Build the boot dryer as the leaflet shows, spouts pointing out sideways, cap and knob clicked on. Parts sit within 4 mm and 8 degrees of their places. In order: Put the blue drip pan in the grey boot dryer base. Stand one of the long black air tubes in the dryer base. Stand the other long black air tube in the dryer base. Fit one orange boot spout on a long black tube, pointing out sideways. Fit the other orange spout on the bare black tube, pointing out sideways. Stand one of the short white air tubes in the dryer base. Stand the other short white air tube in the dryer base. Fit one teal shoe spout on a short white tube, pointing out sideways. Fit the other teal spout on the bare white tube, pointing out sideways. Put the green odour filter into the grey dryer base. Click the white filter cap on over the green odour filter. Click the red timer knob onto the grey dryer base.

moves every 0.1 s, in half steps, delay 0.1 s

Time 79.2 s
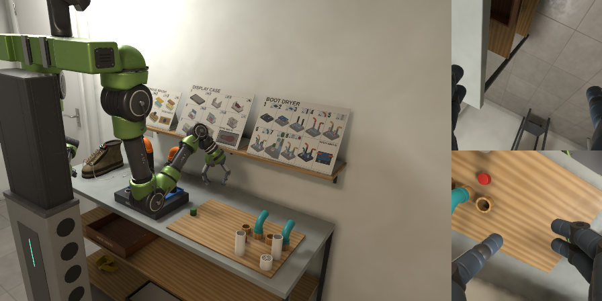C520 R498661573505600499401505514052t500465646i512534647m488534646e433649515 L297693630479590538465529411126t500575645i512426647m488426647e337647541

R586572381509576505500
R584576383509576505500
R580582385506576505500
R574586392505570507500
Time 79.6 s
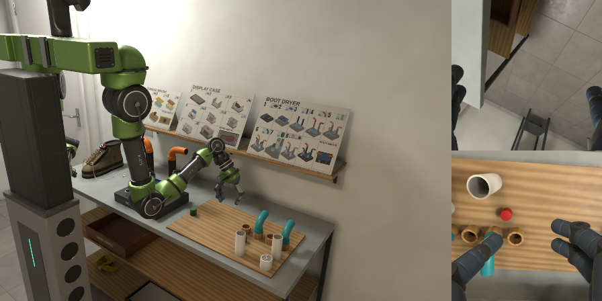C520 R513673554502600504416499554052t500465646i512534647m488534646e434649511 L297693630479590538465529411126t500575645i512426647m488426647e337647541

R557584412499556507500
R540574437495540509500
R521548463495524506500
hold
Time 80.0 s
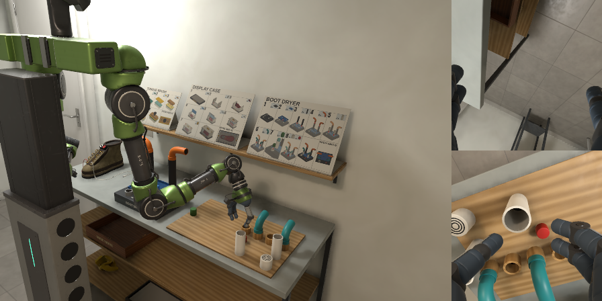C520 R522688539497600504438496578052t500465646i512534647m488534646e438648512 L298693630479590538465529411126t500575645i512426647m488426647e337647541

R501506493
R498500499500500500500
hold
hold
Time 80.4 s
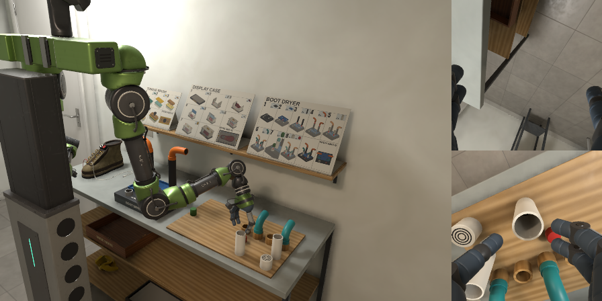C520 R523689539497600503439496579052t500465646i512534647m488534646e438648512 L297693630479590538465529411126t500575645i512426647m488426647e337647541

R498502499500506500500
R498506499500512500500
R496508499500518500500
R496510499500520500500
R496512499500520500500
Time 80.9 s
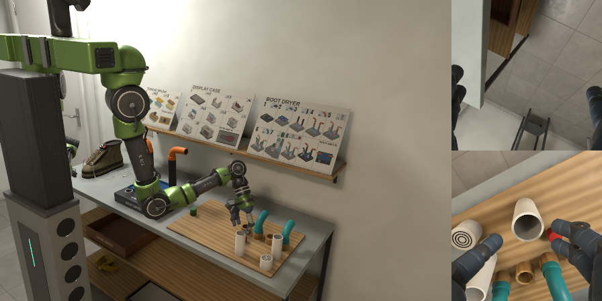C520 R523690539497600503444496583052t500465646i512534647m488534646e439648512 L297693630479590538465529411126t500575645i512426647m488426647e337647541

R497516500498520499500
R497528500500516500500
R497540500500512500500
R497550500
